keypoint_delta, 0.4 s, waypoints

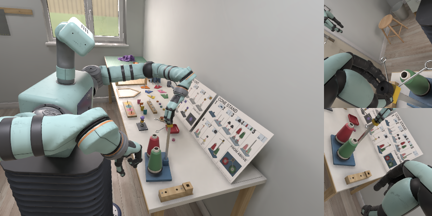R -58 390 385, 0 100 0, 67 0 74, 18, tips 13 18 104, 13 61 105, 5 37 62. L 70 423 716, 0 100 0, 46 0 89, 19, tips 13 -24 104, 20 -56 105, 5 -55 105. Base. Camera 701, 4 46 89, 100 -8 0

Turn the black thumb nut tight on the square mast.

R499500500499500498505500504t500501500i500500500m500500500 L500499500492501489505501514t499490497i500504499m500504499 B500500500
